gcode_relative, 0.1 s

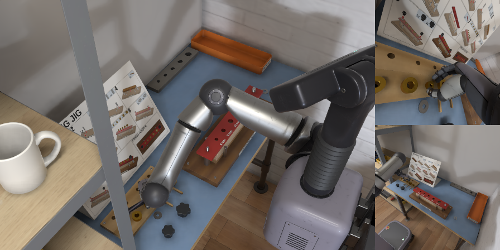R 483 15 40, 0 0 -100, 71 -70 0, 22, tips 13 23 104, 20 57 105, 5 59 105, -8 34 55. Base. Camera 65 543 1113, 31 -59 -74, -88 -47 0

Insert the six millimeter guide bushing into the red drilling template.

G91 G1 X-0.2 Y-0.9 Z-0.4 A0.0 B0.0 C0.0 S17.1
M100 (index) 0.0 -1.3 -0.5
M100 (middle) 0.0 -1.6 -0.5
